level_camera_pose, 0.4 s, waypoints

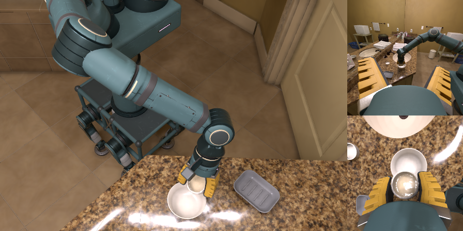R 74 786 323, -18 93 -32, -87 0 49, 49. L 307 420 739, -55 7 -83, -83 11 55, 87. Camera 890, 1 82 57, 100 -2 0
R518697331482593468413500549049 L577605435445507417417511555087

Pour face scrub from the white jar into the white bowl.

R516697332483594470413500549040
